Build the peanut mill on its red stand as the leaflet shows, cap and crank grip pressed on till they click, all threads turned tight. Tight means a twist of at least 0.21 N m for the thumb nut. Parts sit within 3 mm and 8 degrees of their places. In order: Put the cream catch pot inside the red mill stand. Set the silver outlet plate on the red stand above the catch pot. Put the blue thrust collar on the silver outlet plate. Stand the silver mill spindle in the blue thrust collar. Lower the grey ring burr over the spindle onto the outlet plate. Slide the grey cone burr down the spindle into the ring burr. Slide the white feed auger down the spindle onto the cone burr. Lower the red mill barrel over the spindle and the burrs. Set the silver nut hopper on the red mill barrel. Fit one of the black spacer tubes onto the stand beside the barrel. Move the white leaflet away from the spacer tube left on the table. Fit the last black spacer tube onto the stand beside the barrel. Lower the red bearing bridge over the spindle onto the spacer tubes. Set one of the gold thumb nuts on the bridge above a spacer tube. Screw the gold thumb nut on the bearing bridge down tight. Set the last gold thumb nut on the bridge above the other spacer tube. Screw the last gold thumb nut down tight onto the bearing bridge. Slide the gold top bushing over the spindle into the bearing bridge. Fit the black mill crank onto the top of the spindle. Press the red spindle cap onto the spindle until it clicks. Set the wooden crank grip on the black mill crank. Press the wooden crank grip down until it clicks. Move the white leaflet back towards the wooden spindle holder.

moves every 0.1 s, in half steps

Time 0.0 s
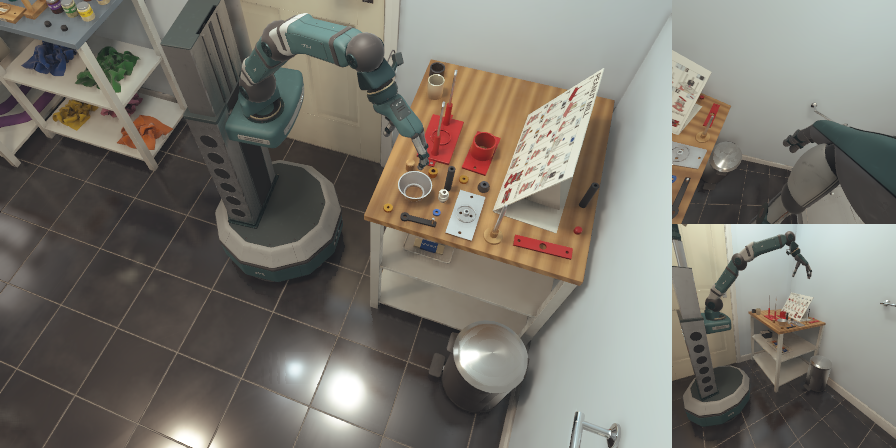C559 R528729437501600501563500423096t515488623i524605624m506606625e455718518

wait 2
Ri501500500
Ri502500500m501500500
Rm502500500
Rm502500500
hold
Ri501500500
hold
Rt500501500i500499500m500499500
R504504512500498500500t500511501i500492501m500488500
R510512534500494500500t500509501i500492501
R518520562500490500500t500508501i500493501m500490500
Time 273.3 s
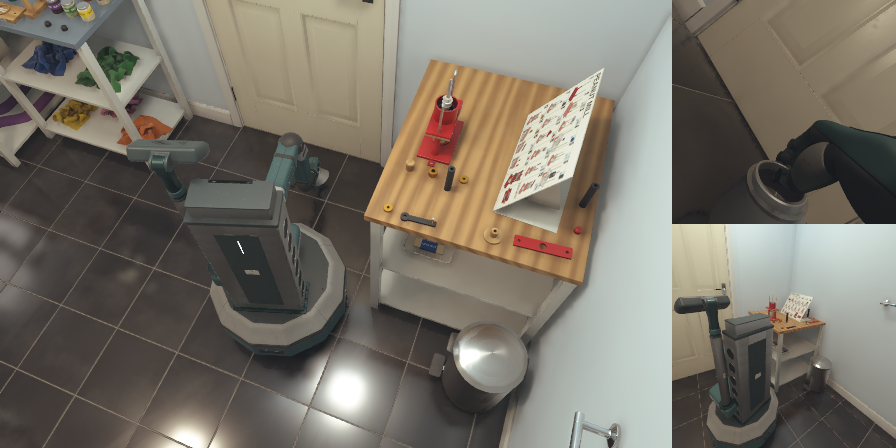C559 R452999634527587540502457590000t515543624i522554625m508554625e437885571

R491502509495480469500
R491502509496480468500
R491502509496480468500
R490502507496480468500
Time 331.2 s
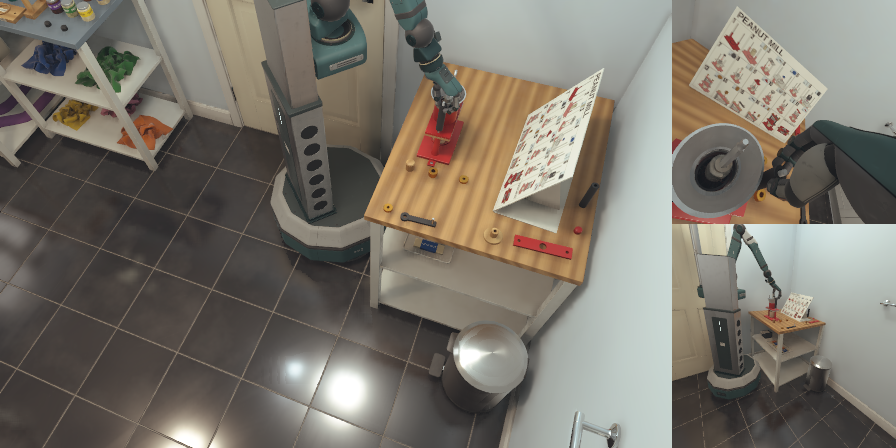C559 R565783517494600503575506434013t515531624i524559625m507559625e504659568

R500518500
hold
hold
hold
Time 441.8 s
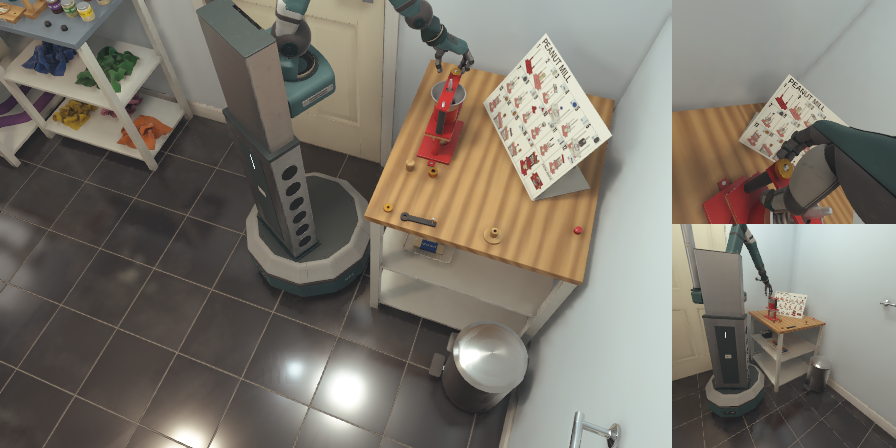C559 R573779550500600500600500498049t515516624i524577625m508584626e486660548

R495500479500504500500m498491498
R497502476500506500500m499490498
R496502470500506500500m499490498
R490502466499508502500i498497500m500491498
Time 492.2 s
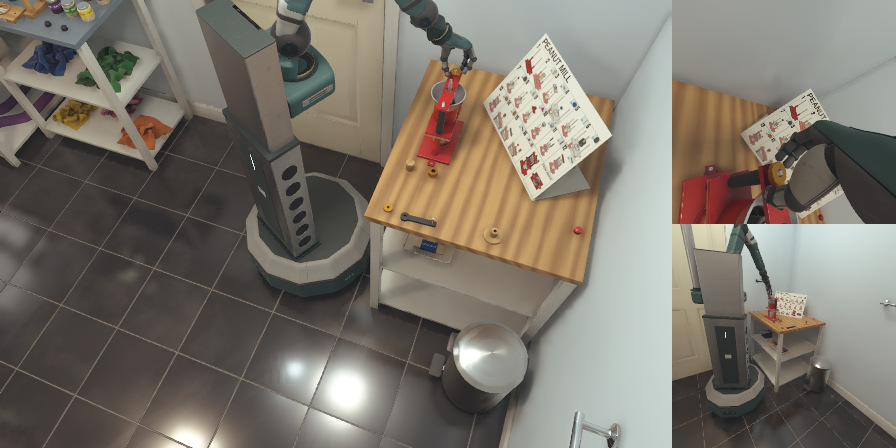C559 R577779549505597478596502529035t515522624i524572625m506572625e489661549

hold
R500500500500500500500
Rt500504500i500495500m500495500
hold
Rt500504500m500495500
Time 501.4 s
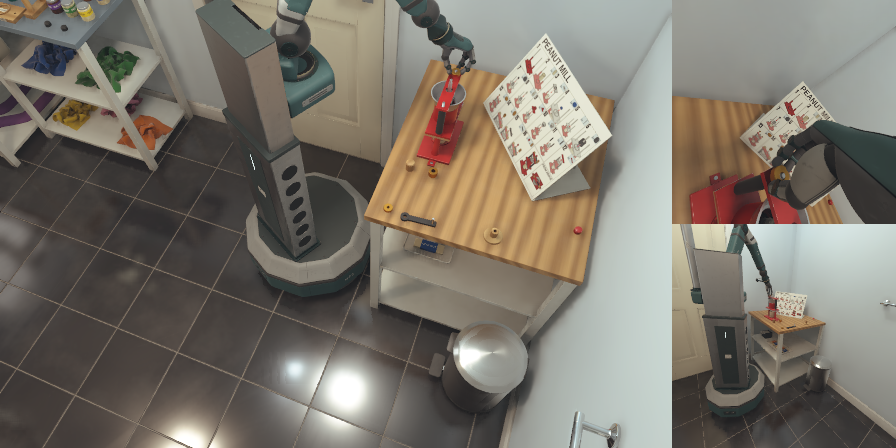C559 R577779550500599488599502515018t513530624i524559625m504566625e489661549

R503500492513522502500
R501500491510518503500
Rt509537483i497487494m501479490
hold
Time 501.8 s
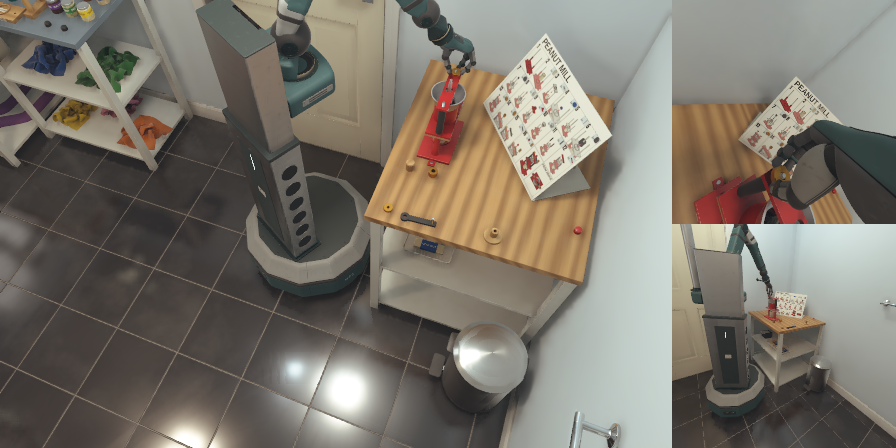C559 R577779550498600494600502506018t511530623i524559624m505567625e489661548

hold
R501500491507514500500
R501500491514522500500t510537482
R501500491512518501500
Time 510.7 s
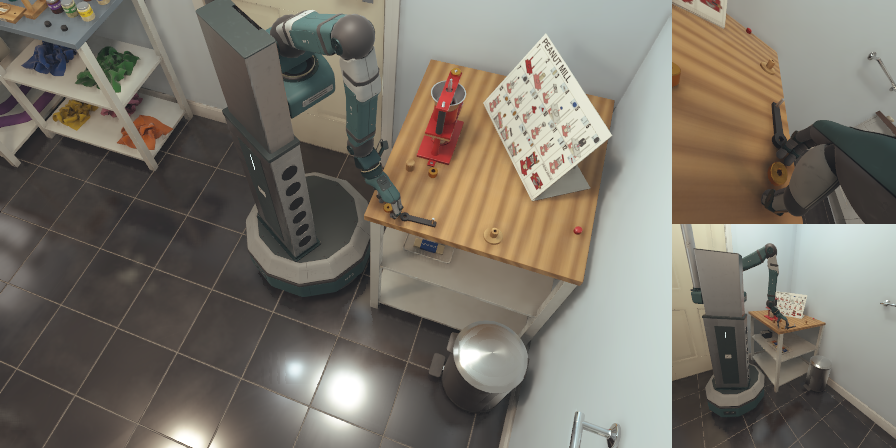C559 R523837466500600501559500420046t515517624i524577625m506577625e501696490

hold
Rt500505500i500495500m500495500
hold
Ri500495500m500495500
Rt500504500i500495500m500495500
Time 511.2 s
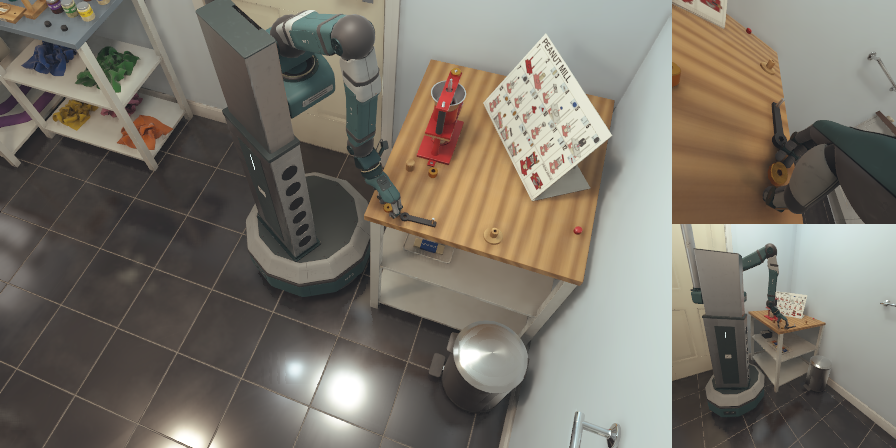C559 R523837466500600500559500420037t515521624i524573625m506573625e501696490

Ri500495500m500495500
Rt500503500i500495500m500495500
Rt500503500i500495500m500495500
Rt500503500i500495500m500495500
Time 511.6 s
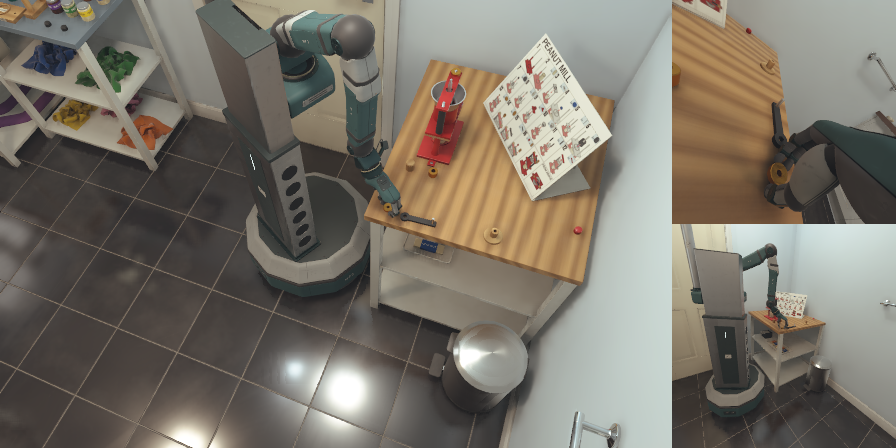C559 R523837466500600500559500420028t515524624i524567626m506567626e501696490

Rt500504500i500494500m500494500
Rt500499500i500494500m500499500
Rt501504499i499498499m500498499
Rt501510498i499497498m500496498
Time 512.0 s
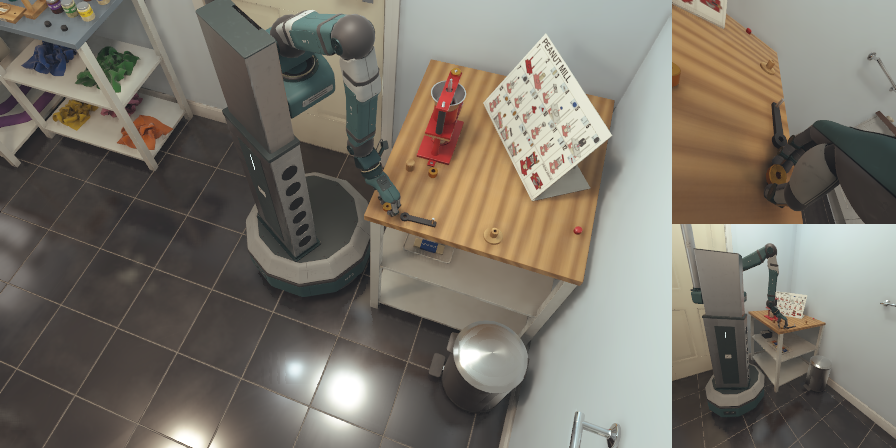C559 R523837466500600500559500420025t515524624i524562626m506564626e501696490

Rt501513497i499497498
Rt501509498
Rt501509498i499495499m500495498
hold
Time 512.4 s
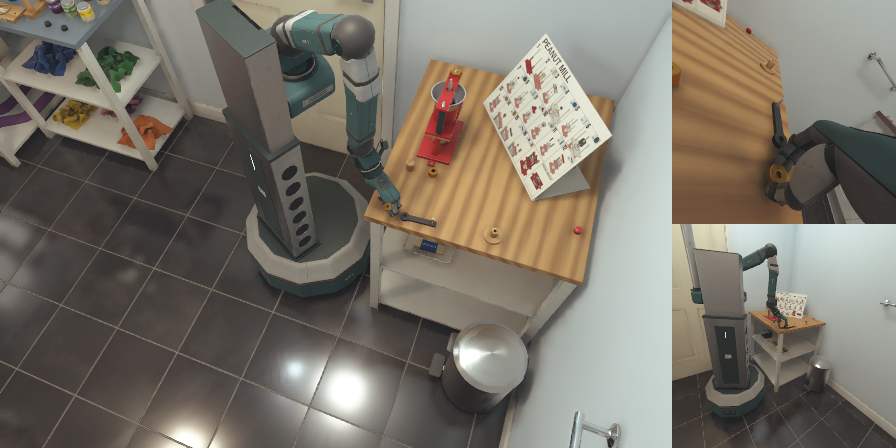C559 R523837466500600500559500420023t515526624i524564625m506564625e501696490

Rt500509498
R500496500t500510498
R502480501500498500500
R507458507500496500500t501511498
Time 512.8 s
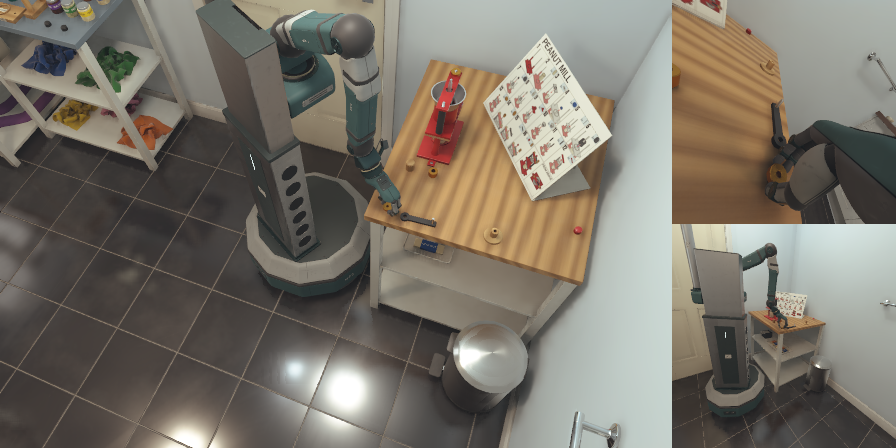C559 R523836466500600500559500420023t515526624i524563625m506564625e500695491

R518438523500492500500i499494499
R531428539500486500500m500494498
R542426552500482500500i499494498
R547426558500480500500t501513497i499493498
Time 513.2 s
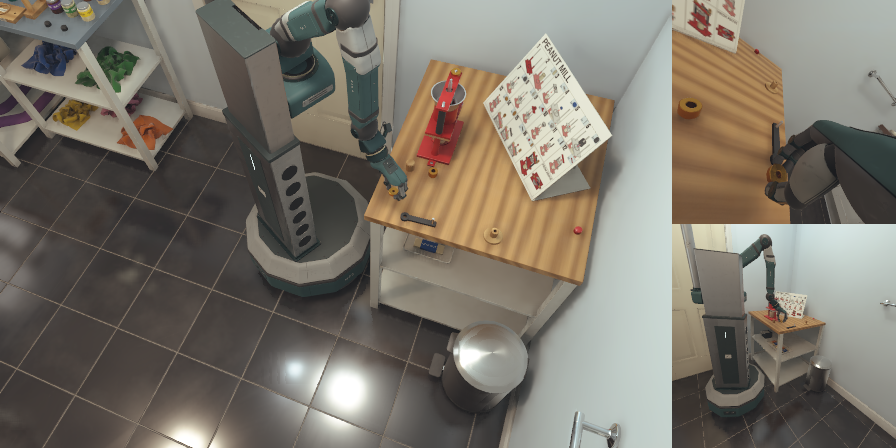C559 R529822473500600500566500425022t515526624i524563626m507564625e498682502

R550426560500480500500
R551426563500480500500i499494498
R551426563502478501500
R551426563502478501500
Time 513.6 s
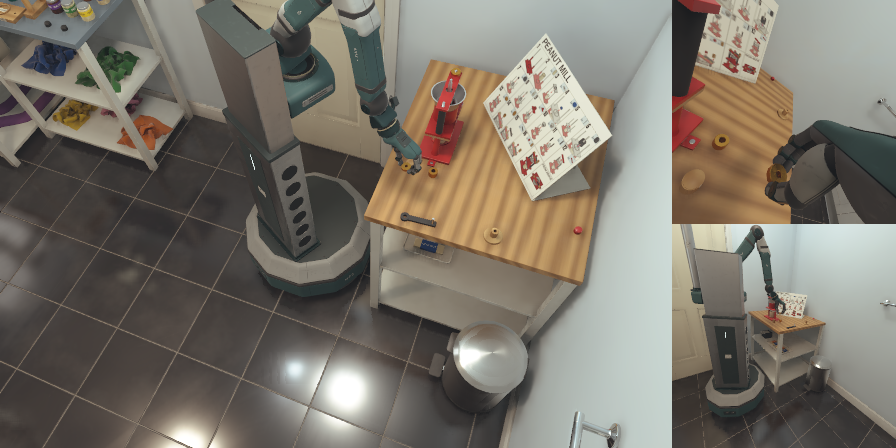C559 R538807485500600500577500436022t515526624i524563625m507564625e494670518

R553428564501480498500
R553428564501480498500
R553428564502478501500
R553426564502478501500
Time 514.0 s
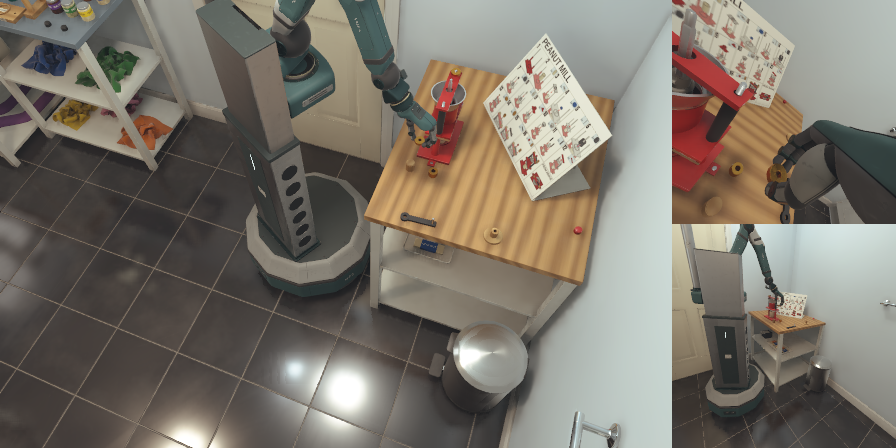C559 R548792497500600500586500448022t515526624i524563625m507564625e485662531

R553426564501480498500
R554426563501480498500
R552430561500480500500
R549436559502482501500
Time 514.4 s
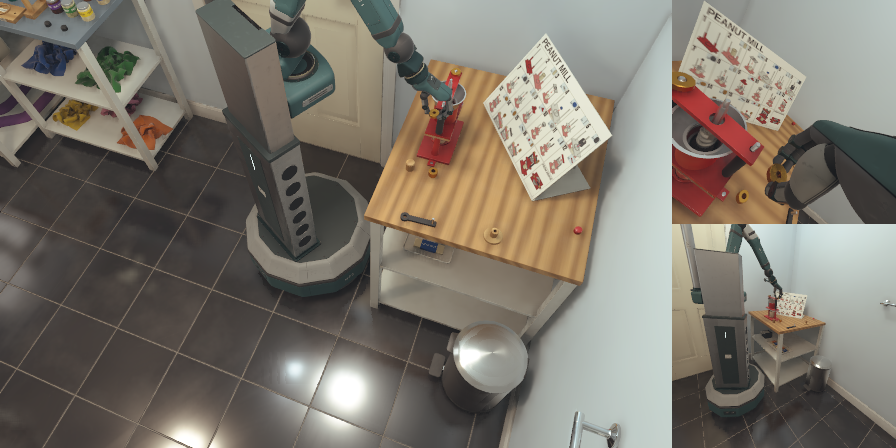C559 R558777509500600499592500461022t515526624i524563625m507564625e477658540

R540452551503486500500
R530468541501490498500
R519488526501494498500
R509504511
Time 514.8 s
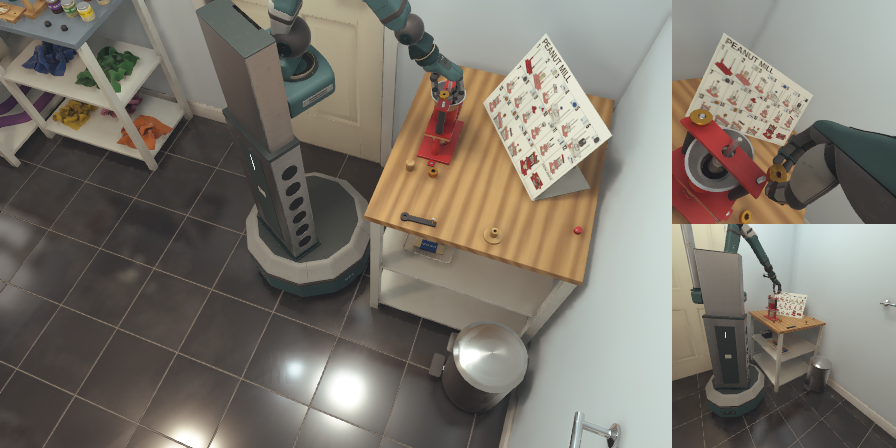C559 R564770517500600500595500468022t515526624i524563625m507564625e475657543

R503510502
R502508501
hold
hold
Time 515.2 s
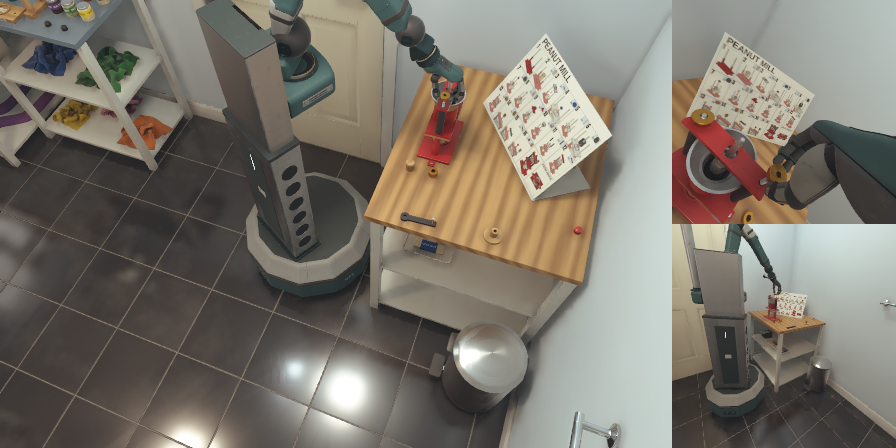C559 R565771517500600500595500468022t515526624i524563625m507564625e476658542

hold
R499510502
R499522504500498500500
R500526503
R500522500
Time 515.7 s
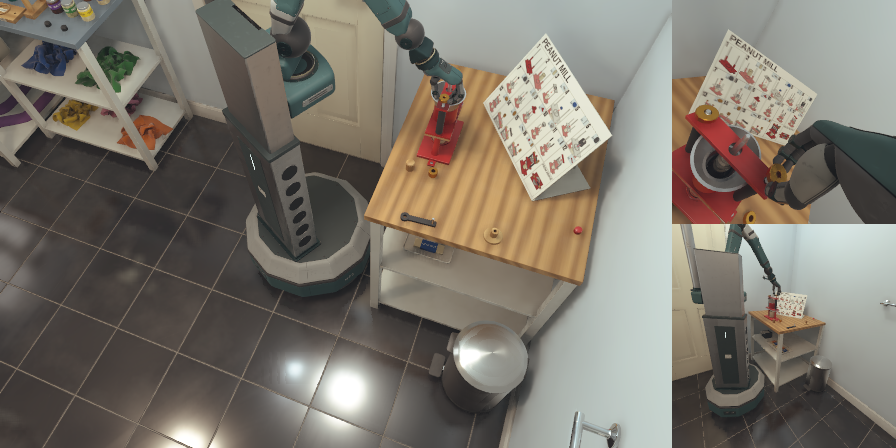C559 R565775518500600500595500469022t515526624i524563625m507564625e479658542

R500518500
R499516502
R499512502
hold
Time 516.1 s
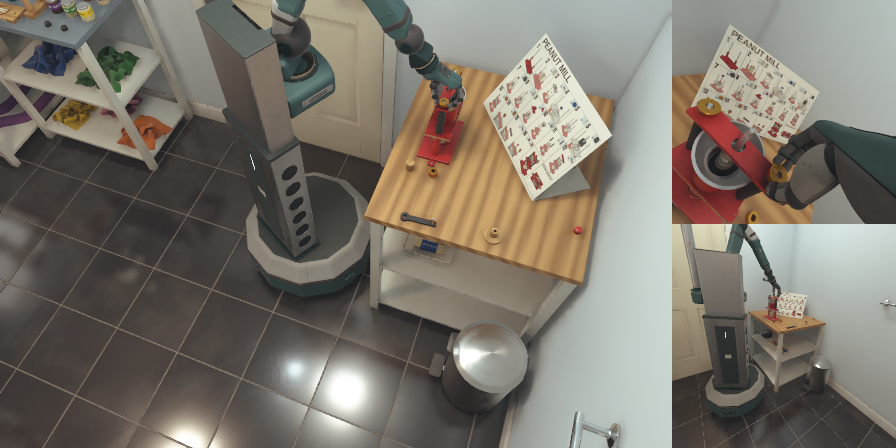C559 R565778517500600500595500469022t514527624i524563625m507564626e481659541

R499500502
hold
Rt502509498i499495499m499494498
Rt501503499i500498499m500498499
Rt500499500i500501500m500501500
Rt500497500i500503500m501503500
Rt500495500i500505500m500505500
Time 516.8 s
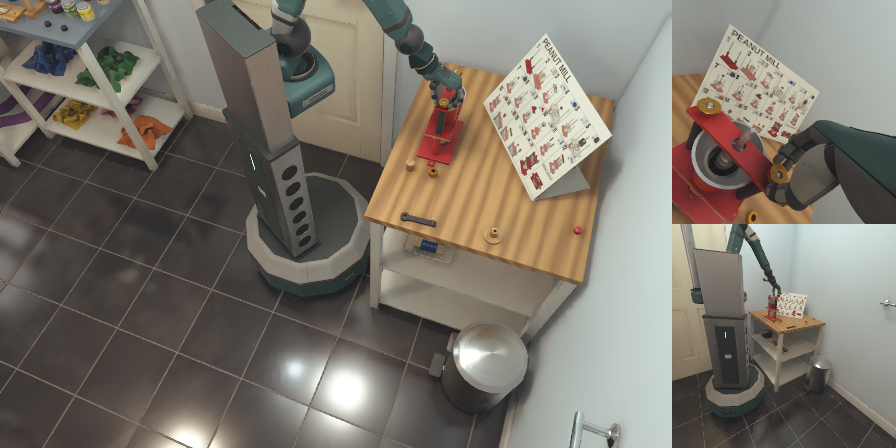C559 R565778517500600500595500469026t514525624i524565626m507566626e481659541

Rt501488500i500514500m500514500
Rt501492500i500512500m500513499
Ri500507500m500507499
hold
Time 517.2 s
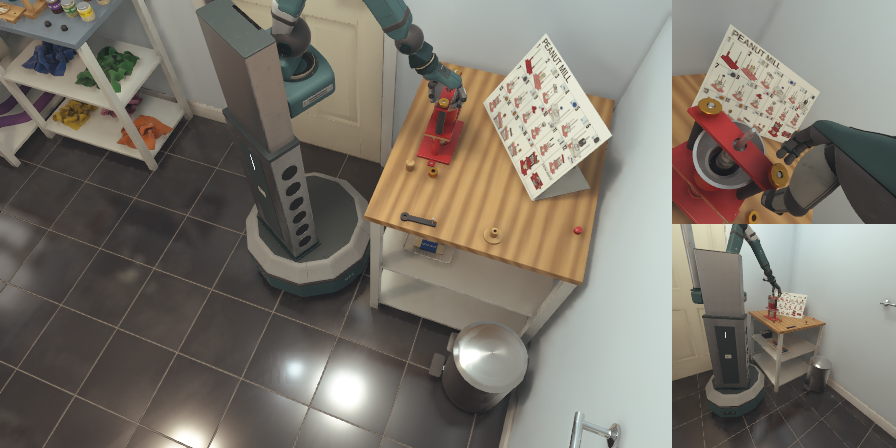C559 R565778518500600500595500469047t515516624i524578626m507579625e481659541

Rm500498500
R500500503
R504500518500496500500
R504498532500492500500
R490498532500492500500
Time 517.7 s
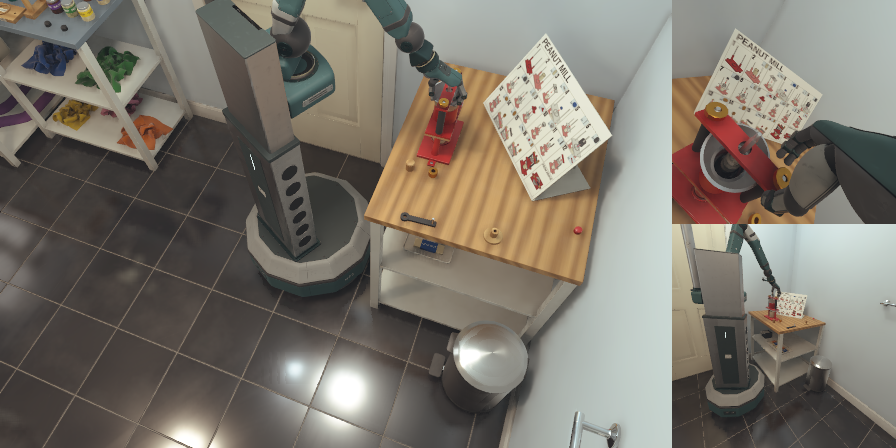C559 R565778521500600500596500472047t515516624i524577626m507577625e481659542

R474498519
R476500500500502500500
R487500484500506500500
R491502479500506500500
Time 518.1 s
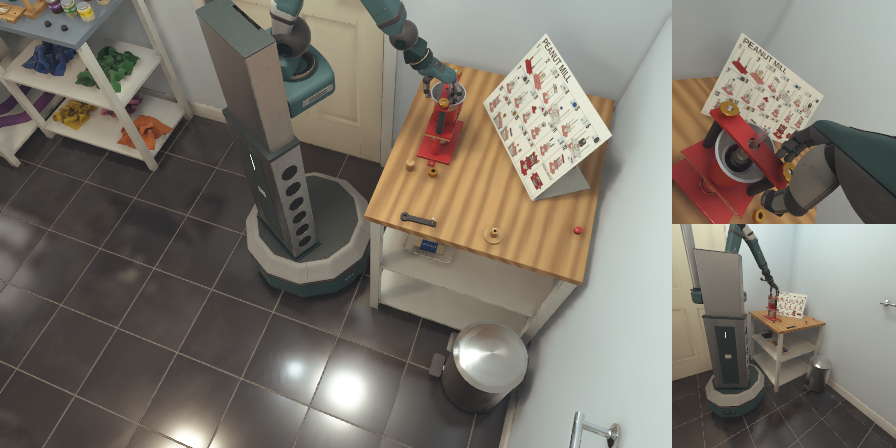C559 R562778522500600500596500472049t515516624i524577626m508581626e478658542

R488502479500506500500m498495500
R488502482
R490502483500506503500m498492499
R491502479500506503500m499490498
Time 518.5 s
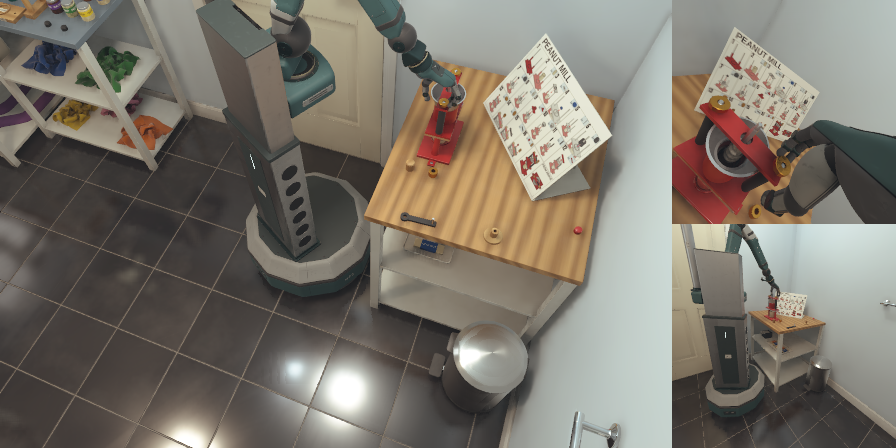C559 R561778519500600500595500469050t515516624i525580626m506582626e478658542

R489502475500506500500i498496499m500491498
R483502476500508500500m500493498
R481502479i498492499m500499500
R501500481i498491500m501503501
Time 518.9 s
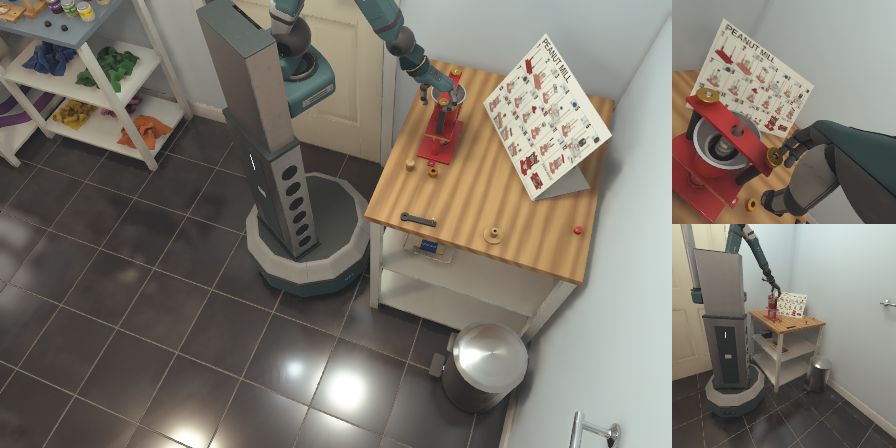C559 R558778514500600500594500465047t515516624i524583625m506573624e477658541

R527500492i499490499m501504501
R541500529500490500500i499492499
R535500561500482500500i501500500
R504500560500484500500i501503501m500501500
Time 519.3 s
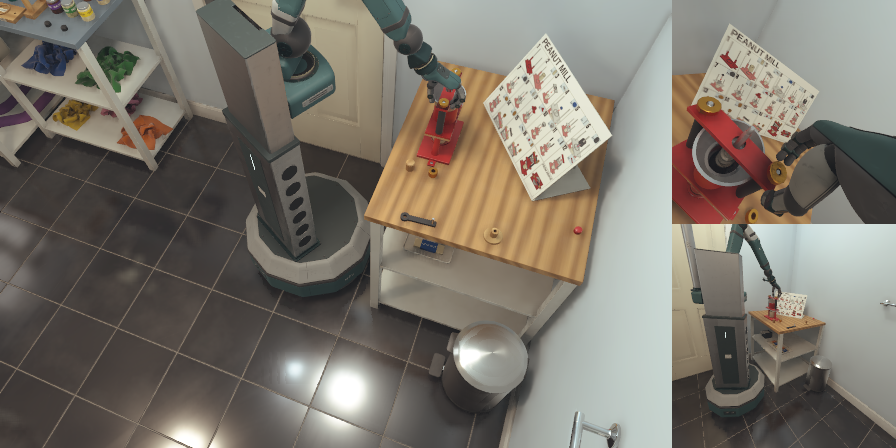C559 R564778519500600500596500470044t515516624i523573625m507577625e481659541

R480500532500494500500i501504501
R476500503500502500500
R489500485500506500500
R492502480500506500500
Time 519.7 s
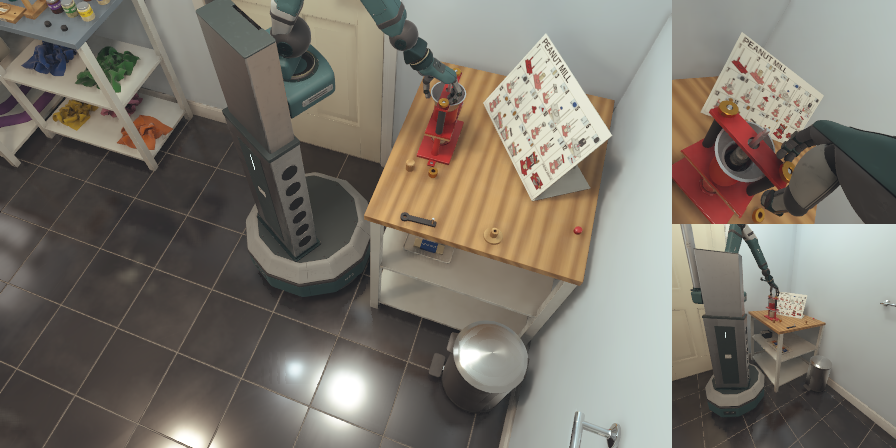C559 R562778522500600500596500472048t515516624i524577625m508582626e478658542

R488502479500506500500m499495499
R488500482500506500500m498493499
R490500483
R489500480500506503500m499490499
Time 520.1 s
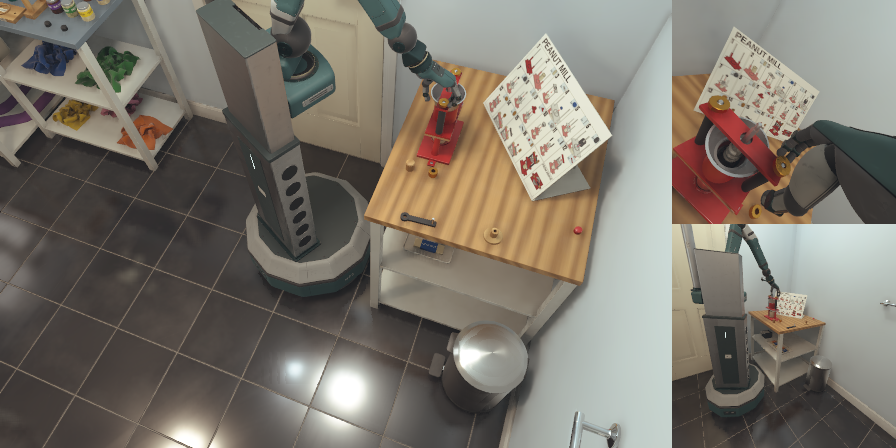C559 R561778519501600500595499469050t515516624i525580626m506581626e478658542

R487502476502506501500
R483502476500508500500i498494499m500493499
R481502479500506500500i498492499m500498499
R501500481i498490499m500503500
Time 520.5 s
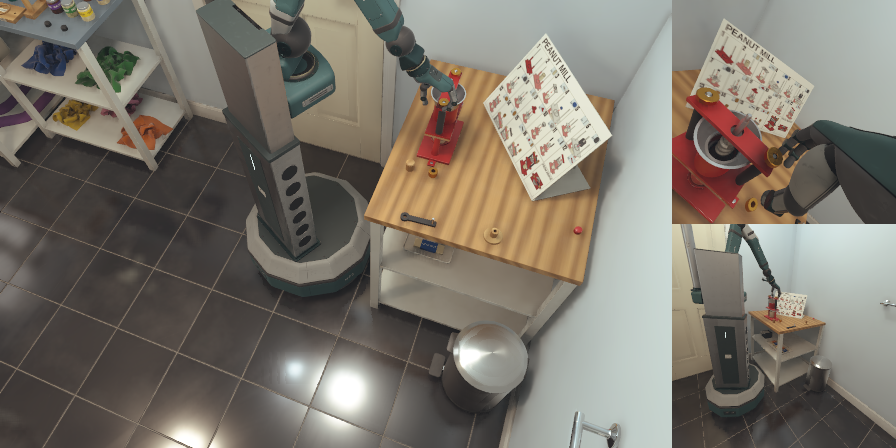C559 R558778515500600500594500465047t515516624i524583625m506573625e477658541

R529500491i499489499
R542500527500490500500m501504501
R534500563500482500500i500499500
R504500560500484500500i501504501
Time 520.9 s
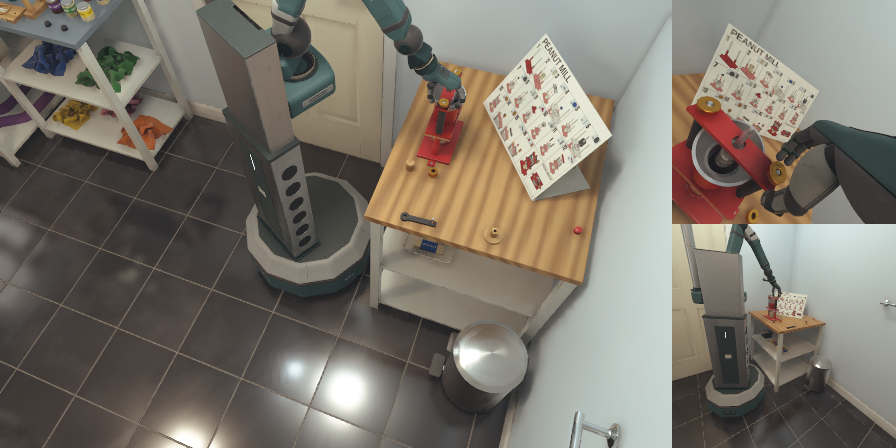C559 R565778519500600500595500470044t515516624i523573625m507577625e481659541

R480500532
R477500501500502500500
R489500485500506500500
R491500481500506500500m499497499
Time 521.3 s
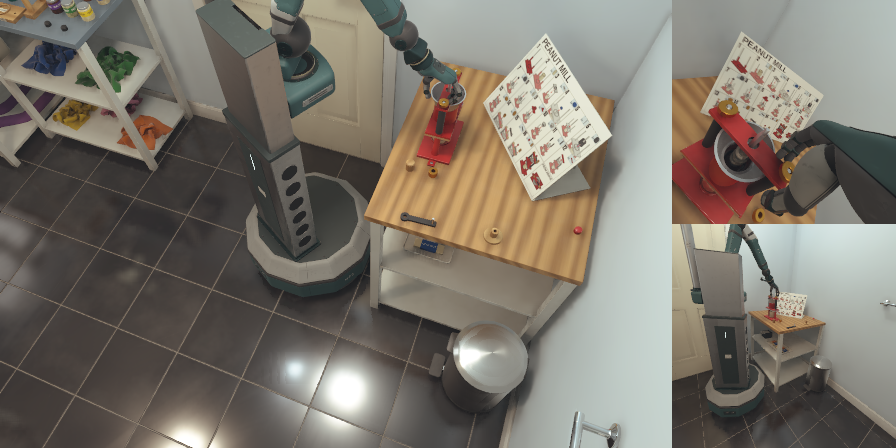C559 R562778522500600500596500472048t515516624i524577625m508581626e478658542

R488500482500506500500m498495499
R488500482m498493499
R490502483500504500500m498491499
R491502479500506500500m499490498
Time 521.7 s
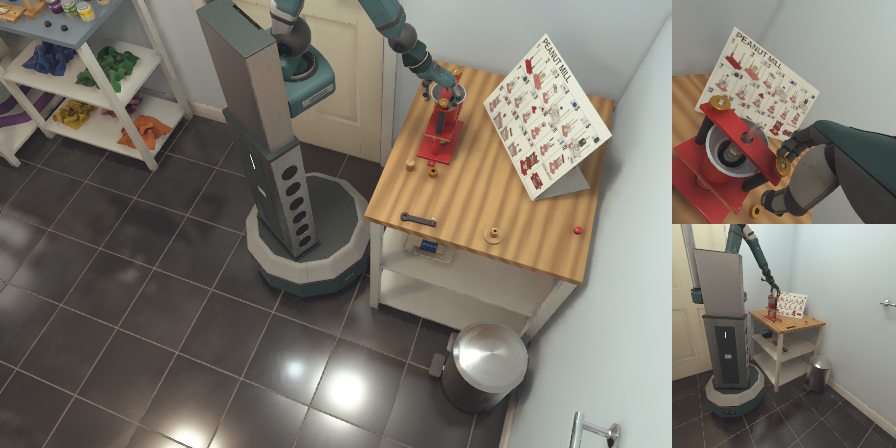C559 R561778519500600500595500469050t515516624i525579626m506582626e478658542

R489500475502508501500m500491498
R481500474500508503500i498495499m500493498
R481500479499506502500i498493499m500498500
R503502482i498491499m500503501
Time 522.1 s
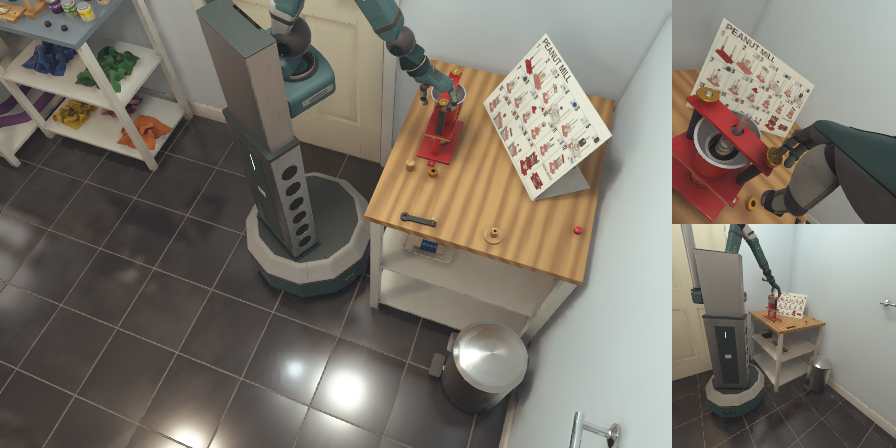C559 R558778515500600500594500465047t515516624i524583625m506573624e477658541

R529502491500500500500i499490499m501504501
R539502528500490500500i499492500m501504501
R534500563500482500500i500499500
R504498560500484500500i501503500
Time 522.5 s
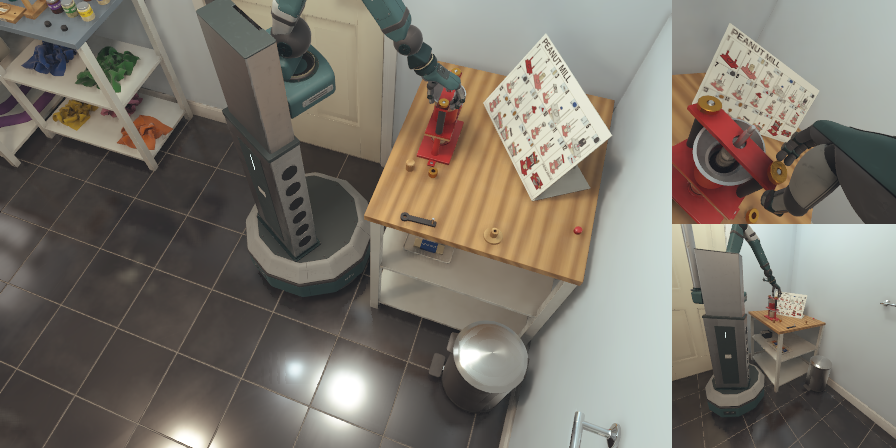C559 R564778519500600500596500470044t515516624i523573625m507577625e481659541

R481498531500494500500i501504500
R477500501500502500500
R489500485500506500500
R491502481500506500500m499497499
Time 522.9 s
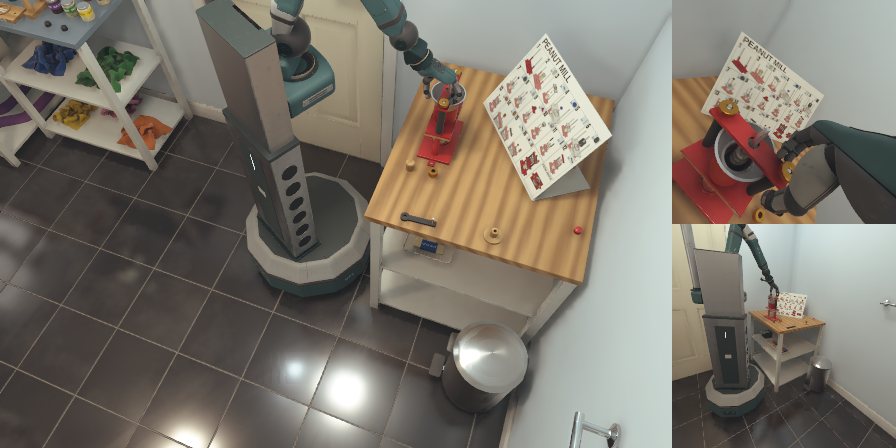C559 R562778522500600500596500472048t515516624i524577625m508581626e478658542

R487500481500506500500m498495499
R488500482500506500500m498493499
R492502484
R493502490m499490498
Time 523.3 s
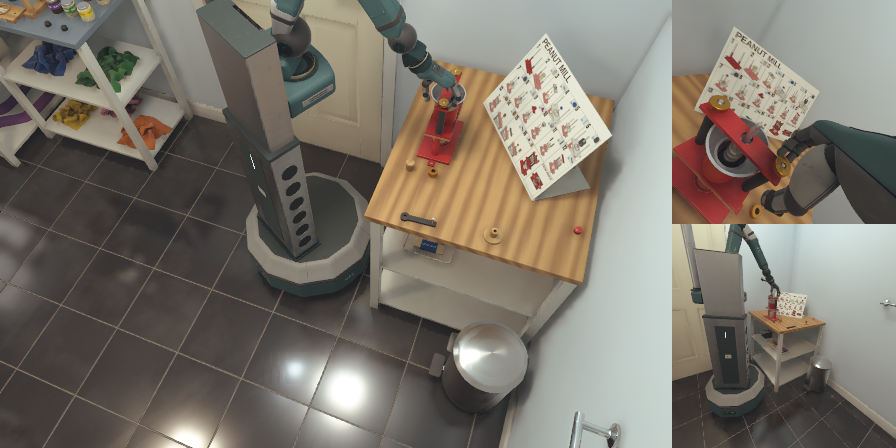C559 R561778519501600500595499469050t515516624i525580625m506581626e478658542

Ri499496500m500491498
Rm500491498
Ri498494500
R494500498i498493500
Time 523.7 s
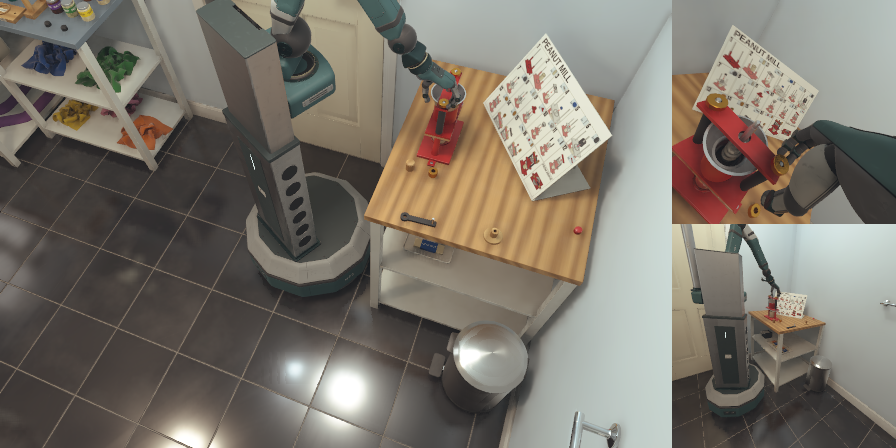C559 R561778518501600500595499469049t515516624i524581625m506579625e478658542

R493500493502502501500m501491498
R490500486502506501500i499492500
R485502480502506501500i499491500
R478502479500506500500i499490499
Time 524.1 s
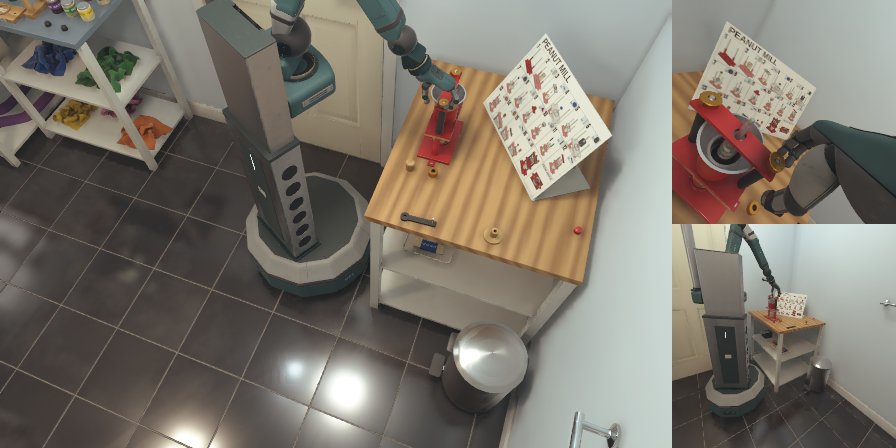C559 R560778516500600500594500466046t515516624i524582626m506572624e478658541

R488502482499504502500i498489499m500502501
R513502485i499488498m500506501
R535502510500494503500i499489499m500506501
R540500551500484500500m500504501
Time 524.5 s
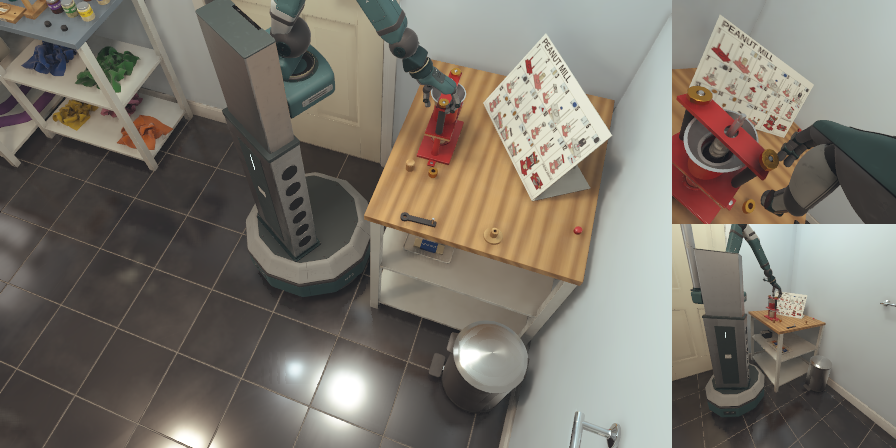C559 R562778514500600500594500466043t515516624i523572625m507575625e480659540

R520500565500482500500i500498500
R489498546i501501500
R477498515i501506501
R483500493501504498500i501507501
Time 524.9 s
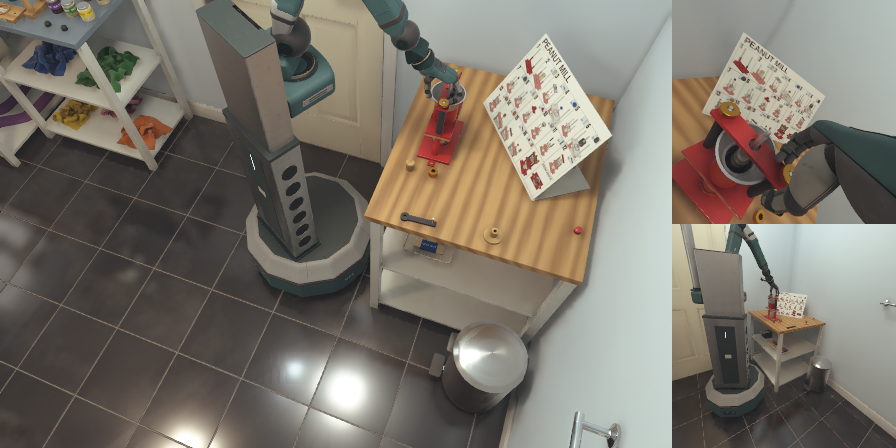C559 R562778523500600500596500473045t515516624i523572625m507580626e479658542

R490502483500506500500
R489502480500506500500m499495499
R488500479500506500500
R488500482m498492498
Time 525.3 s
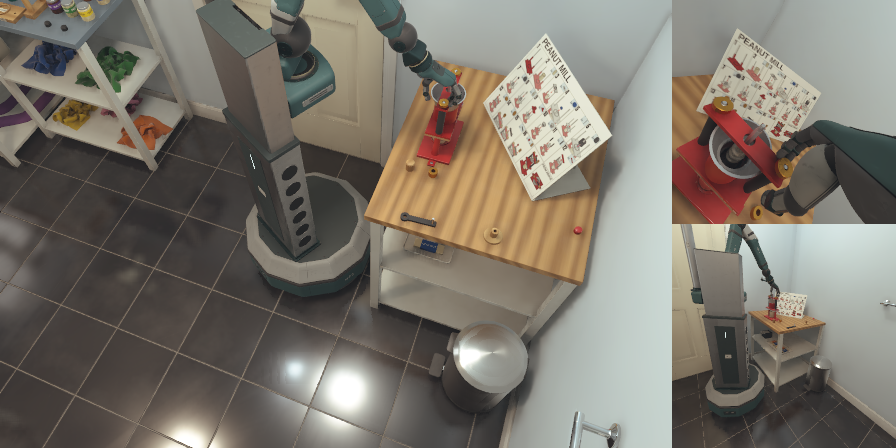C559 R561778520501600500595499470050t515516624i524578626m507583626e478658542

R491502481502506501500m499490498
R491502479502506501500i499497499m499490498
R486500475500506500500i499495499m500491498
R477500477500506500500m500494499
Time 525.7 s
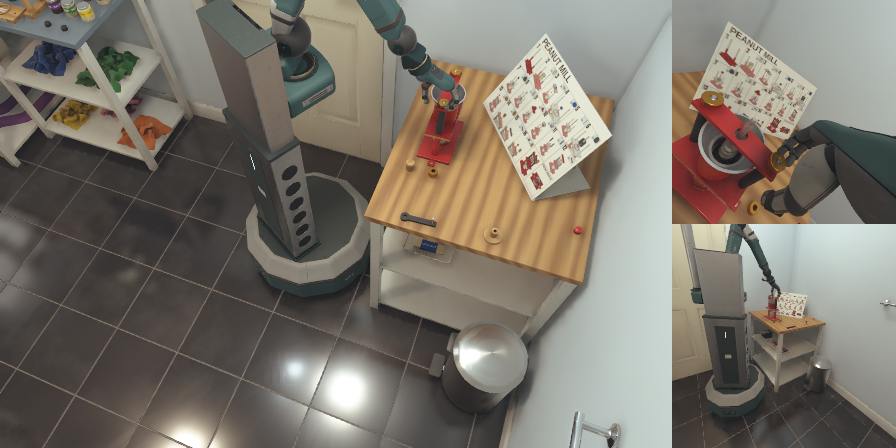C559 R560778516500600500594500466048t515516624i525583625m506574624e478658541

R489500480500506500500i498492499m500500501
R516502482i498489499m500504501
R536502508500494503500i499490499m500505501
R541500549499484502500
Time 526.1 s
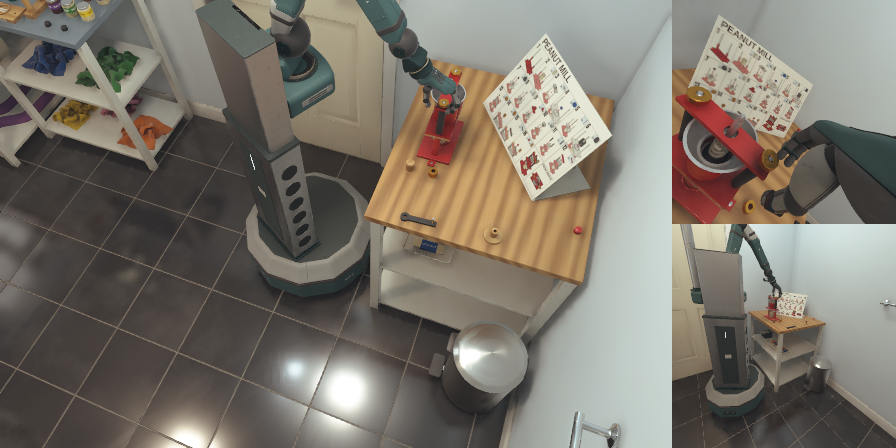C559 R562779514500600500594500465044t515516624i523574625m506576625e480659540

R521498564500482500500i501502500
R489498546i501504501
R476500517
R483500493500504500500
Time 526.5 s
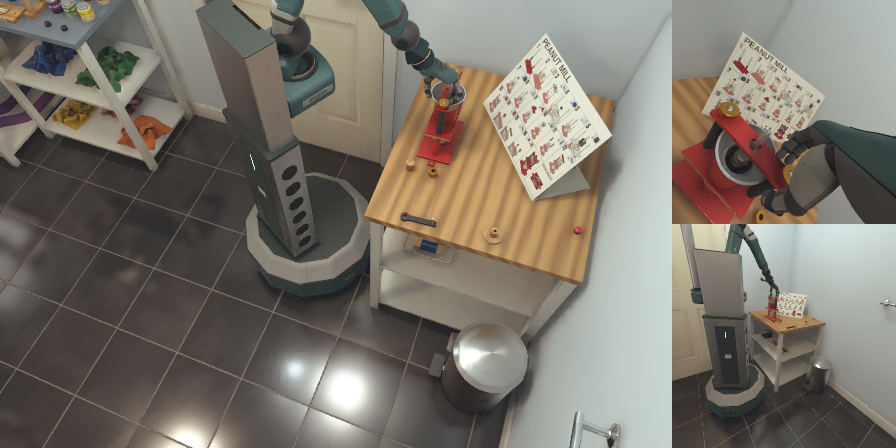C559 R562778523500600500596500473047t515516624i524576625m506580626e479658542

R491502481500506500500i500501500
R489502480500506500500m500495499
R487500481500506500500m500494499
R488500482m500492499
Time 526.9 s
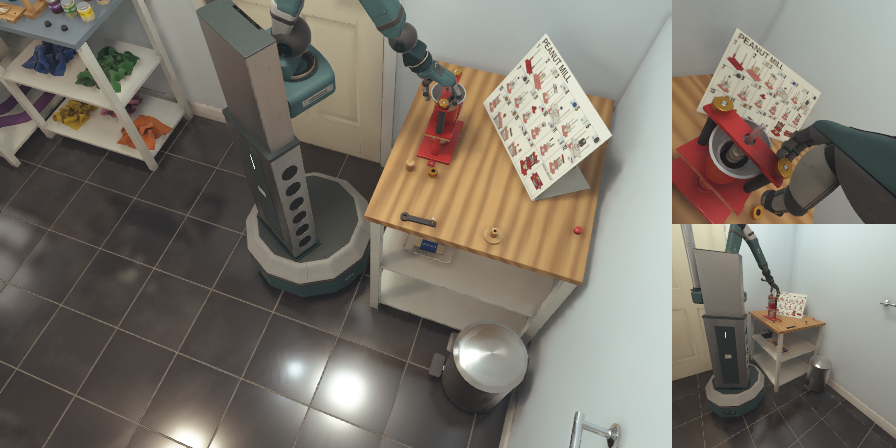C559 R561778520500600500595500470050t515516624i524578625m507583626e478658542

R491502481500506500500m499491499
R491502479502506501500i499497500m499490499
R485500477500506503500i499495500m499491499
R477500477499506502500i498493500
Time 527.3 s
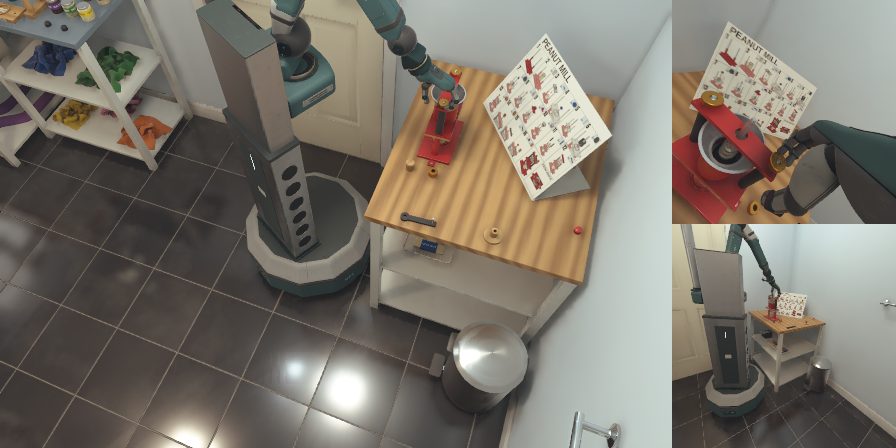C559 R560778516500600500594500466048t515516624i525583626m506574625e478658541

R489502480500506500500i498491500m500501500
R514502483i498489499m500504500
R536502508500494500500i499490499m500505500
R541500549500484500500
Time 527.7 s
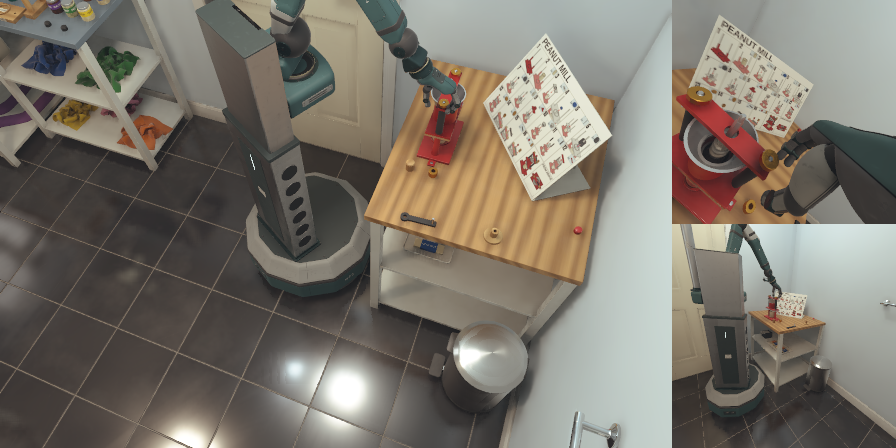C559 R562779514500600500594500465044t515516624i523574625m506576625e480659540

R521500564500482500500i501502500
R489498546i501504500
R477498515i501504500
R483500493500504500500
